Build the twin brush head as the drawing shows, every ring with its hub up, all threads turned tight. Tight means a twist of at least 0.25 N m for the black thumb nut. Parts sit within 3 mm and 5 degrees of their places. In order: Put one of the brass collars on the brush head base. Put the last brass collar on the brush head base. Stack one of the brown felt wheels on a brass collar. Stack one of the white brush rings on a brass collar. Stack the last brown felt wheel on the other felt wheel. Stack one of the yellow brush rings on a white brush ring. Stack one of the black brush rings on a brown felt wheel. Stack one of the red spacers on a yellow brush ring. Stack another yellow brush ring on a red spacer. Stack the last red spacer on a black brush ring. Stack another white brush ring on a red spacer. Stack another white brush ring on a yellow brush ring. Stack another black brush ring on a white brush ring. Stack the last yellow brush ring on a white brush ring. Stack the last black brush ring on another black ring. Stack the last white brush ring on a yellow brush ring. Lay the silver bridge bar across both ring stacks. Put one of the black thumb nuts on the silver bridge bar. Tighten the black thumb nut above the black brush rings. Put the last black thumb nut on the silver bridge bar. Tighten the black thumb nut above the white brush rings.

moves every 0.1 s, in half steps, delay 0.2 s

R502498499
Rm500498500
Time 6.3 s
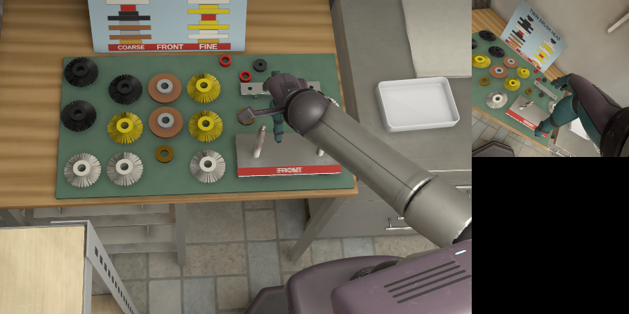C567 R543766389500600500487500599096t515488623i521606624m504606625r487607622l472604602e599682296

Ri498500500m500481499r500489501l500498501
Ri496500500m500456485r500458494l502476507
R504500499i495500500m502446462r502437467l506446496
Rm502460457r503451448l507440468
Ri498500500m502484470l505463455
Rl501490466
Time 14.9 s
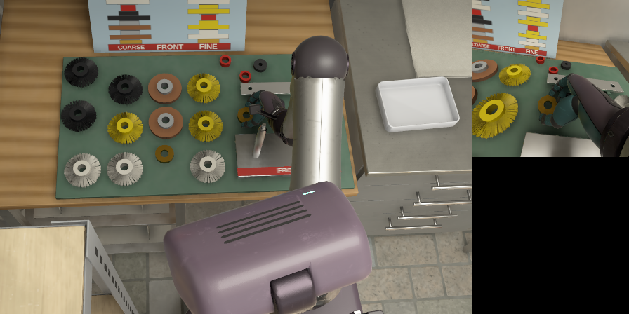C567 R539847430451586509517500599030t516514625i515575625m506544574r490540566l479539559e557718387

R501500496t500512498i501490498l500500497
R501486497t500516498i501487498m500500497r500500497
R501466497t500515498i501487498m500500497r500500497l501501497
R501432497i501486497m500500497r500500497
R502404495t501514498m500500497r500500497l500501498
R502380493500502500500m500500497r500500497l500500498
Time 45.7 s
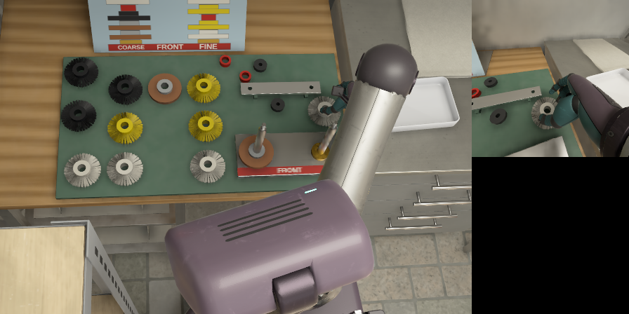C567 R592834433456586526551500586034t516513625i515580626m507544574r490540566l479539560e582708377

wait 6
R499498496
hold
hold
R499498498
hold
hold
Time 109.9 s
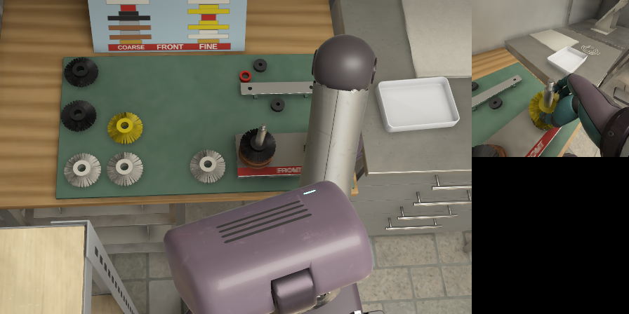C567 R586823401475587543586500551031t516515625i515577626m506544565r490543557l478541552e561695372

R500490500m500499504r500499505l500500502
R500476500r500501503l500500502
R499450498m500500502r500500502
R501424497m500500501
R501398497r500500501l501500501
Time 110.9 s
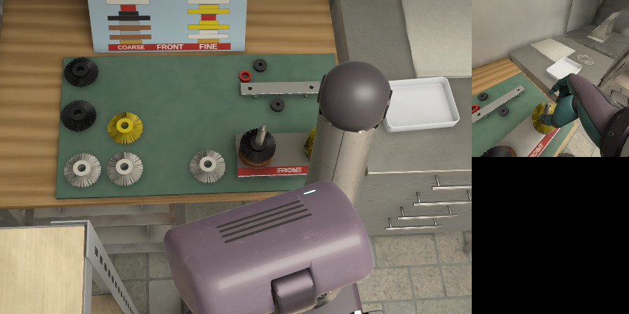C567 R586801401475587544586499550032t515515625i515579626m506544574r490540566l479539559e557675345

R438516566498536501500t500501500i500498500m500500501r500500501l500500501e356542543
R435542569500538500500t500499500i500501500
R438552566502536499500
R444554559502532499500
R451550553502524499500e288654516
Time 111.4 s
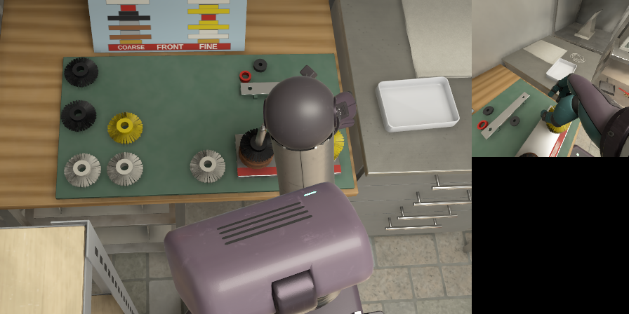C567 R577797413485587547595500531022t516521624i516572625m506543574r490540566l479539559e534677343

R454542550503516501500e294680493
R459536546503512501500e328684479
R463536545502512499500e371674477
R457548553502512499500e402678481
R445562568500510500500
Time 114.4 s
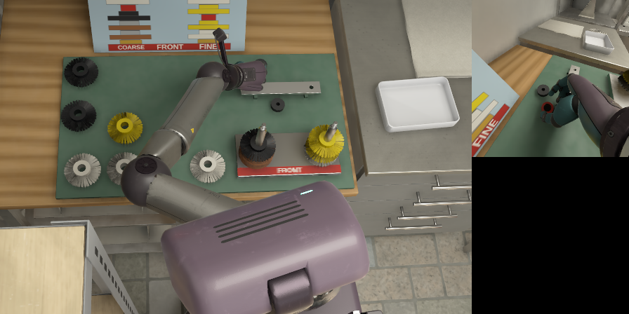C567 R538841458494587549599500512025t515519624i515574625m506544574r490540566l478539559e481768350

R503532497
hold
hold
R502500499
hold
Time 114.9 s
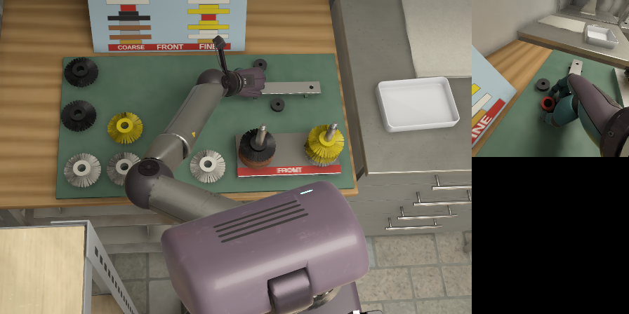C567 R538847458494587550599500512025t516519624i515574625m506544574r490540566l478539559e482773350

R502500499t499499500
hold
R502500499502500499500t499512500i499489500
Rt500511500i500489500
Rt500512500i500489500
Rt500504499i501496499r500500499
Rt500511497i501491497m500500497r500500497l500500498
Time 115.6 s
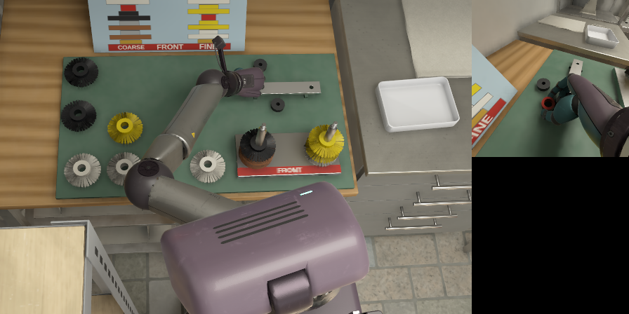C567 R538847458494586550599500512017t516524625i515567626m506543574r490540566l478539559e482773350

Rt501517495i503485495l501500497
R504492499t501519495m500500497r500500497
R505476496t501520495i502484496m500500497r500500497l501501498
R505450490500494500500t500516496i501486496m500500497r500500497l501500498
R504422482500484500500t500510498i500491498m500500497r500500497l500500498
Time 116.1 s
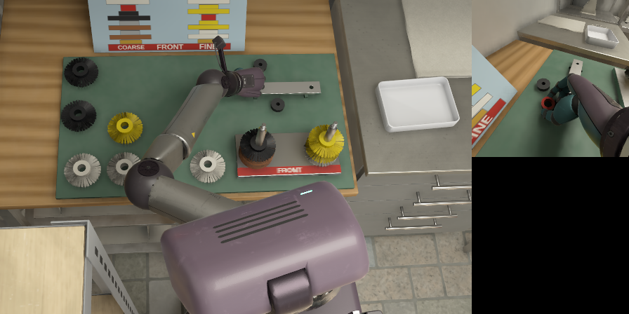C567 R538847458494586550599500512015t516525624i516565625m506544571r490540563l479539557e482773350

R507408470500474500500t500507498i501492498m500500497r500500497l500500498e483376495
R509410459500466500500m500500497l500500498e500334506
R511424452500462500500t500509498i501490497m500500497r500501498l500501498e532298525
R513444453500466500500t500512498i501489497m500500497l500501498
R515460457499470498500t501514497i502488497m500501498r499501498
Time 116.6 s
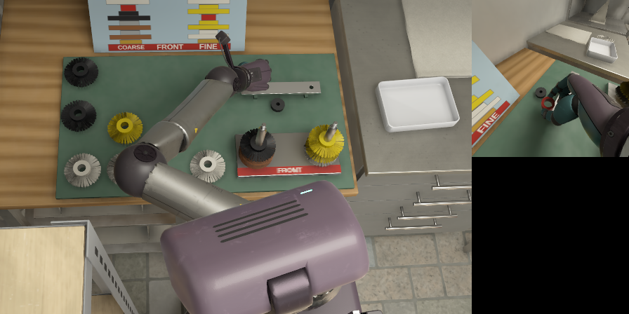C567 R539831453486586548596500527015t516525624i515566625m507544566r490540559l479540553e479753350

R510464463499472498500t501516496i502486496m500501498l500501499
R506456462499466498500t501517495i503484495r500501499l500501499
R501448455500458500500
R502440440501454502500t501511497i502489497r500501499
R506430426501452504500t500510498r499501499
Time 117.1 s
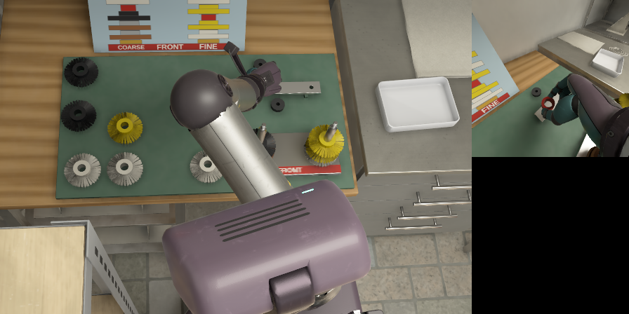C567 R541823444477587543588500548014t516526624i515566625m507545563r490542557l478542551e505708363

R509422410501460504500t501512497i502488496
R511414399501470502500t501514497i502486496
R511412390500490500500t502517496i502485496
R510412389500510500500t502518495i502484495
R508424396500526500500
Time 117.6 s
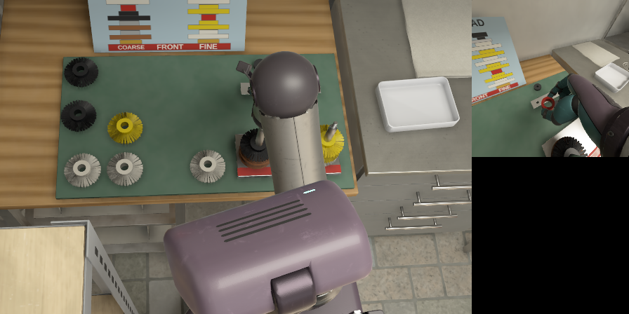C567 R542807427465587536570500571015t515526624i516565625m507545563r490543556l478542551e535684357

R506436409500536500500t501517495
R505452418499538503500i502483495
R504470425499538503500
R505492430499534503500
R506512449498526501500
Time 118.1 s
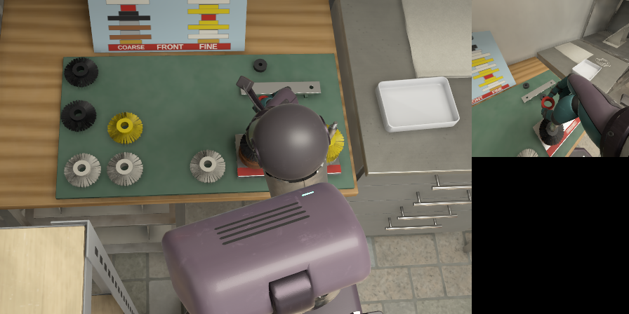C567 R543792407472586542583499556014t516527624i515566625m507545563r490543556l478542551e534672329

R505524471498516501500
R504522488t501514497i502485496
R502514495t500508498i501490497r500501500
Rt500506499i501492498
Rt500507498
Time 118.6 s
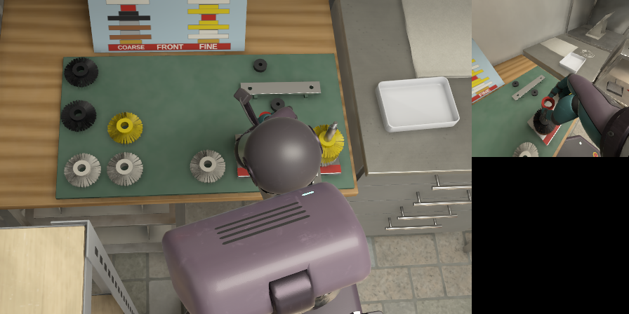C567 R544795399478586545590500544015t516526624i515566625m507545563r490543556l478542551e530672324

Rm500500501
hold
hold
R503512501e476510510
R503526501
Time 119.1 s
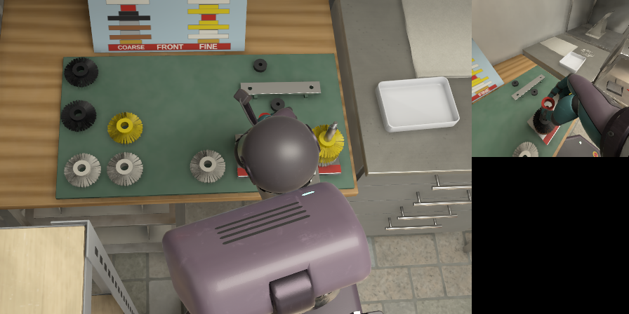C567 R544795399478586545590500544015t516525624i515566625m507545563r490543556l478542551e530672324

R503540501
R502546499
R504552499
R504556499
R503566497500500500500
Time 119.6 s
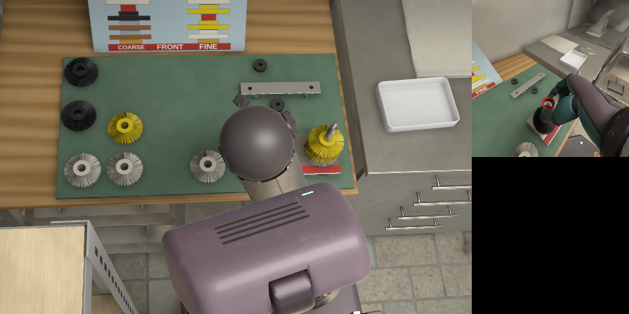C567 R544801399478586545590500544015t516525624i515566625m507545563r490543556l478542551e523676330

R501574497
R501578497
R501576497
R503560497
R503544497
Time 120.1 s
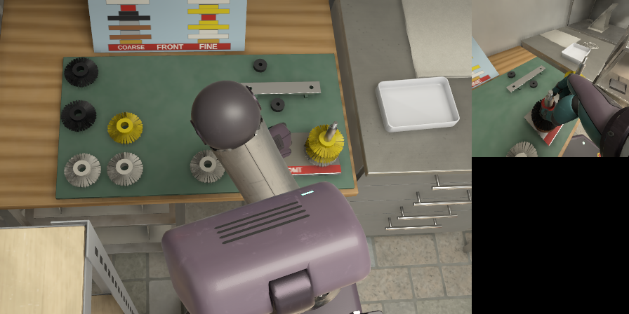C567 R544816399478587545590500544015t515525624i515566625m507545563r490543556l478542551e514687346

R504524499
Rt500506499i501494499
Rt500502500i500498500
Rt500499500i500501500
Rt500497500i500503500
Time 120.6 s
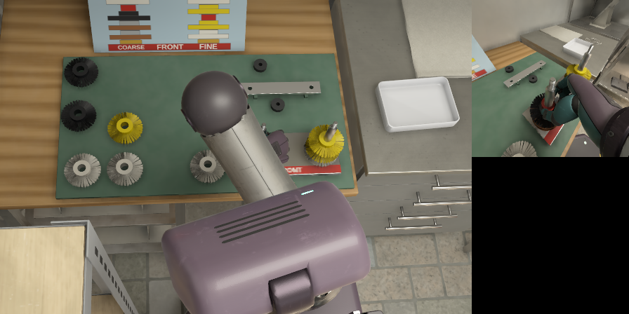C567 R544824399478586545590500544016t515525624i515566625m507545563r490543556l478542551e510696355

Rt500495500i500505500
Rt500494500i500508500m500501503r500498503l501498502
Rt500497500i500506500m500500506r500499503l500499503
Ri500503500m500500506r500498506l501498506
Rm500499505r500499504l500500504
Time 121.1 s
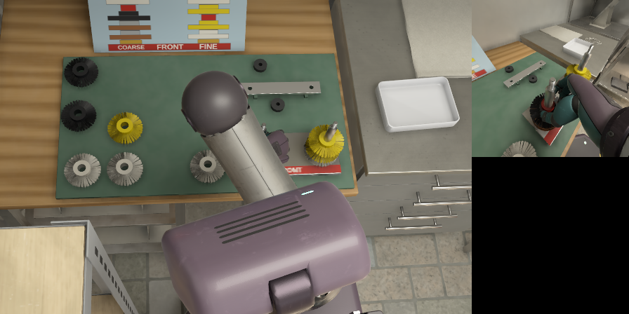C567 R544824399478587545590500544026t515519624i515573626m507545565r490542558l478541552e510696355

R501490497t500495500i500505500m500499505l500500502
R501474497r500500502l500500502
R502450499r500500502
R502424499r500500502
R502398499r500500502l501500501
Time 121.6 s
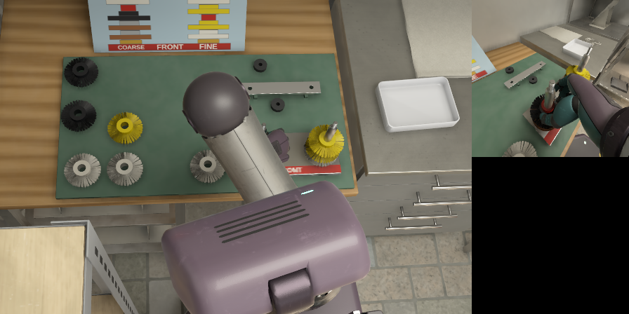C567 R544821399478586545590500544032t515515624i515579626m507544574r490541563l478540557e511695354

R503378497
R496368495500498500500
R483370493500494500500l500499501
R459410487498484501500r500499501
R432474481498474501500e524484454
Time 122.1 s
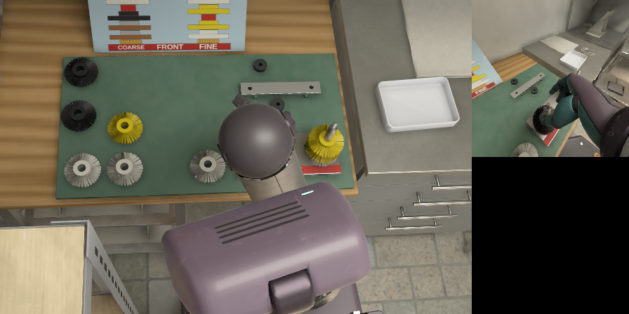C567 R543798399478586546590499544033t515514624i515580626m507544574r490541565l479540559e523676331

R416538478500468500500e446518508
R410580478502466499500
R416602478500468500500
R425612479500472500500
R436618480498474501500
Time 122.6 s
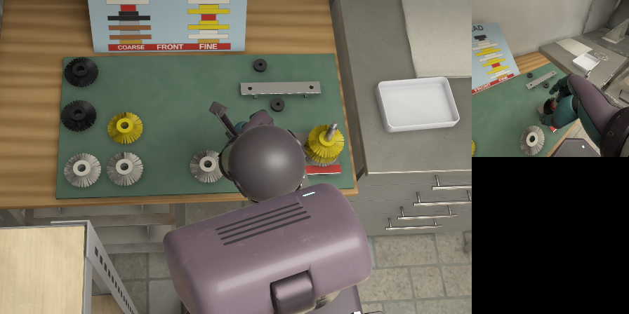C567 R528799396470586541580499560033t515514624i515580626m507544574r490540566l478539560e526673322

R445622483499478503500
R459618485499482503500
R471608489499488503500
R482590491
R492566494501496502500
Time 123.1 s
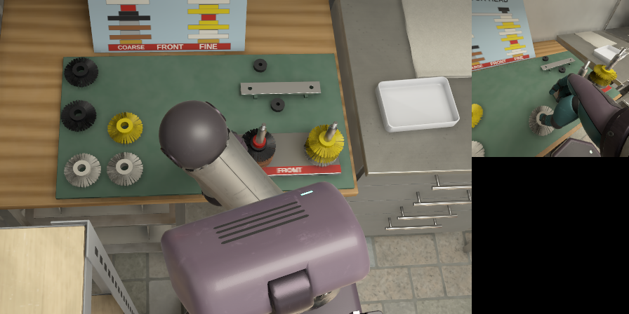C567 R515824392464587535568499573033t515514624i515580626m507544574r490540566l478539560e503693341

R499542496
R501520497
hold
hold
R502500499
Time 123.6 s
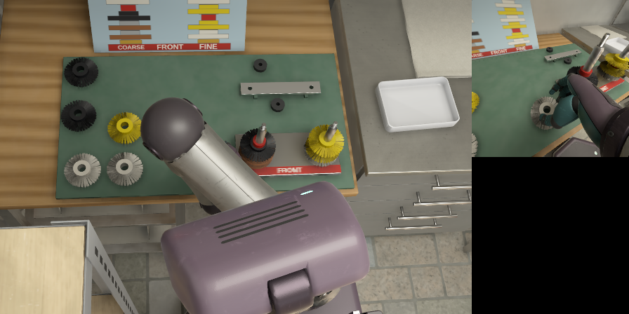C567 R513835392463586534567500575033t515514624i515580626m507544574r490540566l478539560e495707349

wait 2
R503510497
R503522497
R501536497e479540512
R502542499500500500500e477548514
R501540497
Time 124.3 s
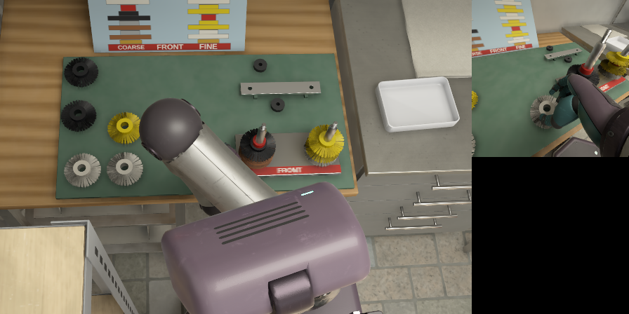C567 R513838391463586534567500575033t515514624i515580626m507544574r490540566l478539560e494710350

R501532497
R503520497
hold
hold
Rt499500500
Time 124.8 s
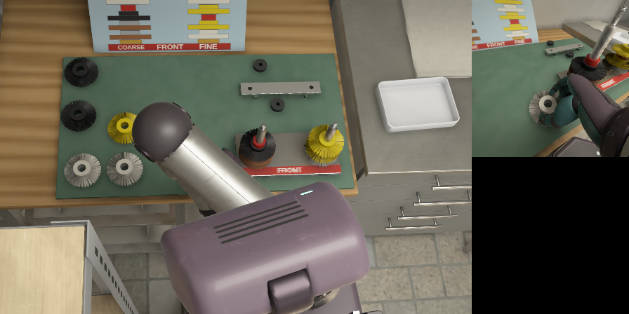C567 R513844391463586534567500575033t516514624i515580626m507544574r490540566l478539560e490718353

hold
Rt498500500
Rt499512500i500488500
hold
Rt499512500i500488500
Rt499503499i500496499
Rt499509498i501490497m500500498r500500498l501501498
Rt500516496i502484495m500500497r500500497
R502496499t500517496i502484496m500500497r500500497l501500497
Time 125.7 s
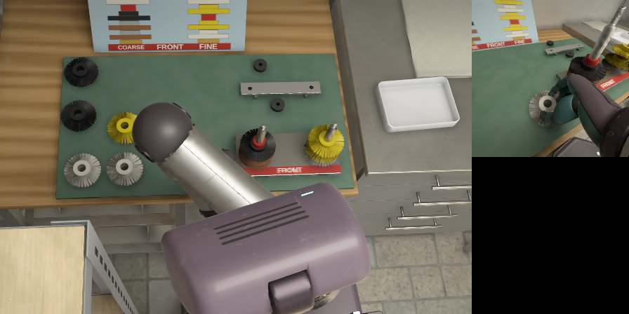C567 R513844391463586534567499575024t516519625i515573626m507544574r490540566l478539560e490718353

R502480499t500518496i502483496m500500497r500500497l501500497
R502454499m500500497r500500497
R504426499t500512498i501488498m500500497r500500497l500500498
R506402498t500507499i500492499m500500497r500500497l500500498
R508382499m500500497l500500498e563374432
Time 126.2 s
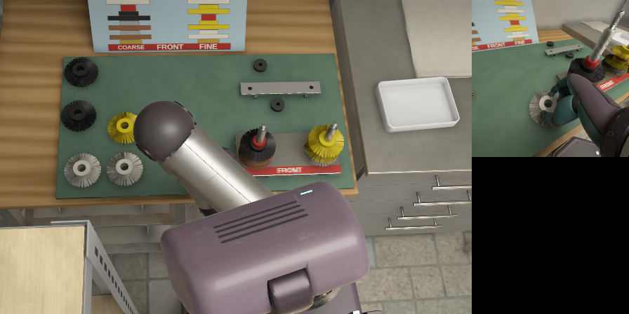C567 R513842392463587534567500575022t516521624i516572625m507544569r490540562l479539556e491715352

R513372500m500500497r500501498l500501498e579366416
R518366502e596366403
R525366504
R532368508500502500500m500501499r500501499l500501499
R546374510
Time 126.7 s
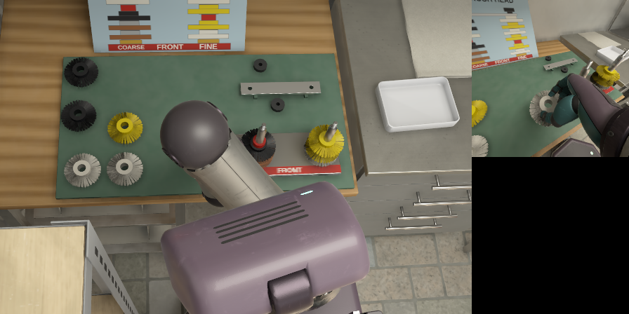C567 R514818392463587534567500575023t516520624i515572626m507544565r490540558l479540553e505689338

R562384513500502500500
R580404517498504501500r499501499
R601428522
R607458527500504500500r500501499
R600492525502504499500
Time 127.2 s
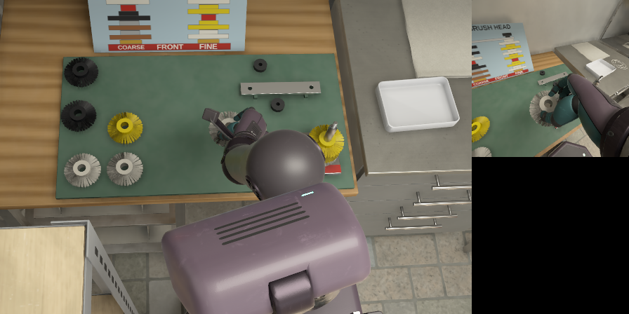C567 R527790395463587534568500573024t516520624i515572626m507545564r490542557l478541552e540668316

R576516518t500509498i501491498
R546530510t501511498i502489498
R520528504500502500500t500509498i501491498m500500499r500501499l500501499
R508518499t501508499i501492499
R504508499
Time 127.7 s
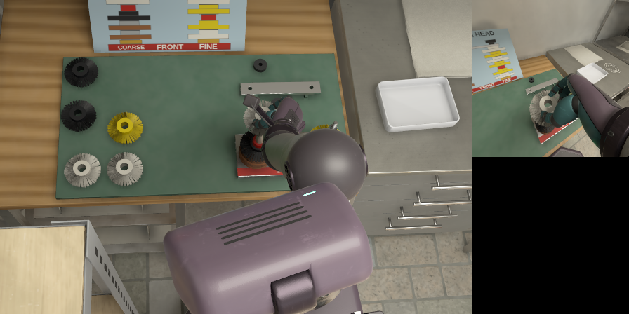C567 R543789399464587535569500572024t516520624i515572625m507545564r490542556l478541552e543668319

Rr499500501l501500501
Rm500500501
hold
hold
R502514499
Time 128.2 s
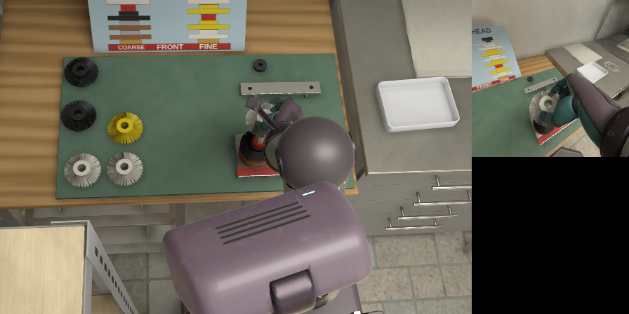C567 R544792399464587535570500571024t516520624i515572626m507545564r489543557l478542552e541669323

R500528500
R500546500
R500554500
R502562499
R503566497
R503574497e450564600
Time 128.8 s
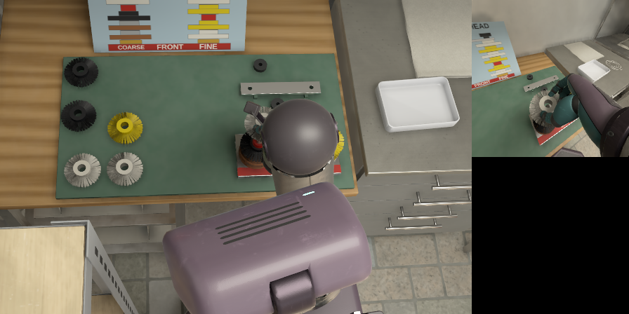C567 R544798399465587535570500572024t516520624i515572626m507545564r489543557l478542552e536672333

R503578497e451574602
R501568497e459568584
R501548496e472552560
R501528497e485530535
R503514497t500506499i501494499e491516518
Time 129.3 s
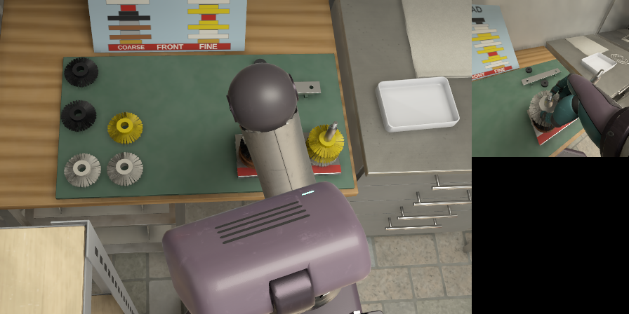C567 R544814399465587535570500572024t516520624i515572626m507545564r489543557l478542552e526685353

Rt500502500i500498500e498506507
R502500499t500499500i500501500
R502496499t500497500i500503500
Rt500495500i500505500
Rt500494500i500507500m500499505r500500503l500499501
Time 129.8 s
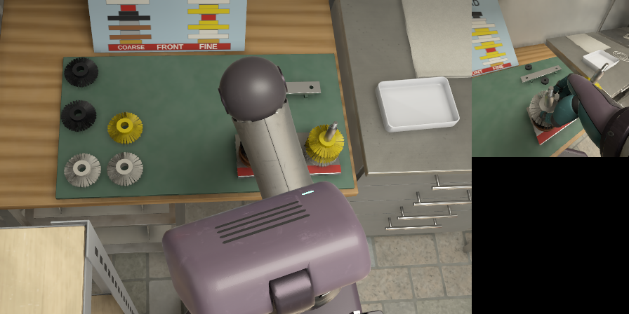C567 R544818399465587535570500571025t516519624i515573626m507545564r489543557l478542552e524690358

Rt499497500i500505500m500500506r500498506l501497503
Rm500500506r500499504l500499503
Rm500500505r500500503l501498503
R503492497m500499504r500500502l501498503
R503478497i500499500l501499503
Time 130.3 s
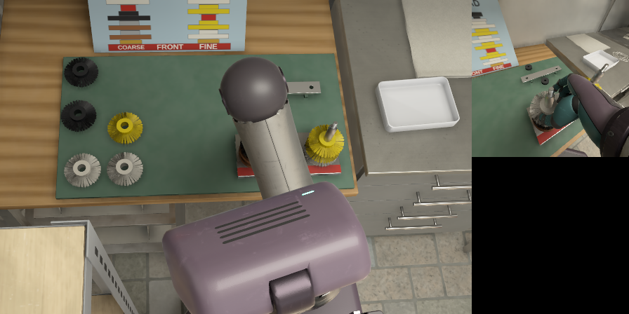C567 R543817399465587535570500572034t515514624i515580626m507544570r490541562l478540555e524689357

R503454497r500500502l500500502
R502428499m500500501r500500502
R497408499500498500500l500500501
R488394496500496500500r500499501l500500501
R461414492500488500500
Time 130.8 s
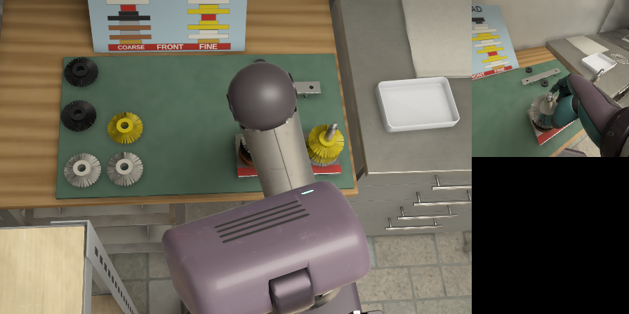C567 R544811399465587535570500571033t515514624i515580626m507543574r490541565l479539558e528683350

R424460488498478501500
R396508487498470501500e468506492
R383538487500468500500
R381552486501466502500
R385560485501466502500
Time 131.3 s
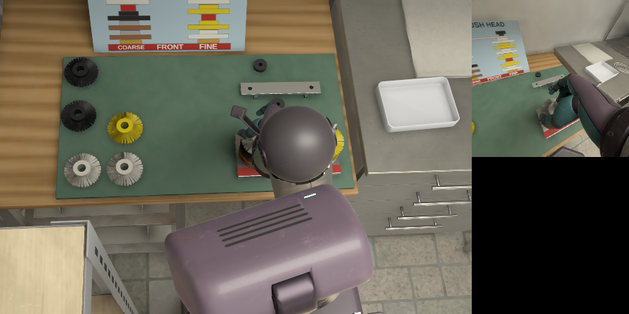C567 R533798398461587531562500578033t515514624i515580626m507544574r490541566l478538559e534672329

R387562484501466502500
R387562484500468500500
R387562484500468500500
R387562484499468503500e430558529
R387562486499466503500
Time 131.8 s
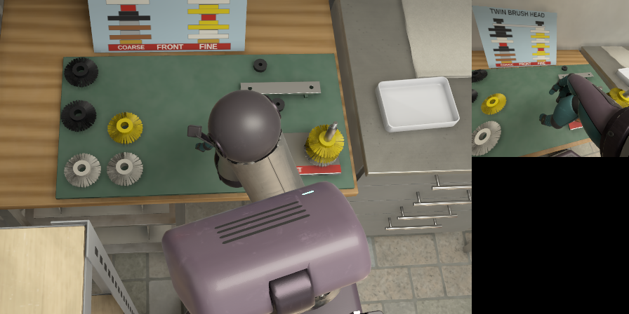C567 R508810395455587521541500591033t515514624i515579626m507544574r490541566l478538559e518681339

R387562486501466502500
R387562486500468500500
R387562484500468500500
R394558486500470500500
R404552487501472502500
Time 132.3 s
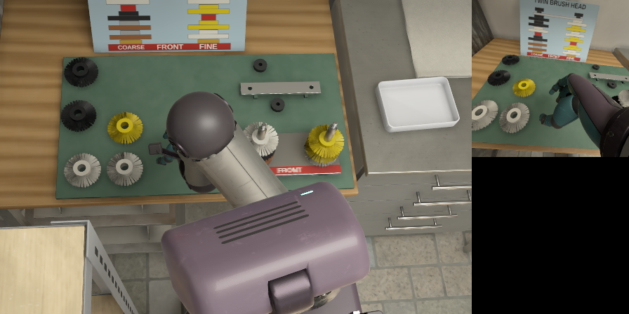C567 R483824392451587509518500598033t515514624i515579626m507544574r490541566l478538559e504694345

R425540490501478502500
R446528491501484502500e473534503
R468516494500490500500
R484508497
R495502498
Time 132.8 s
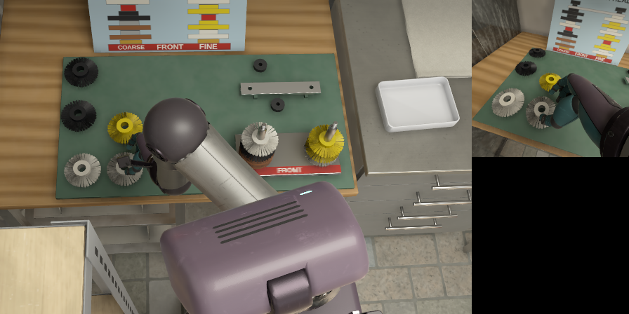C567 R463834390450587500500500600033t515514624i515579626m507544574r490541566l478538559e495705348

hold
hold
R502498499
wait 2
R502508499
R501520497
R501534497
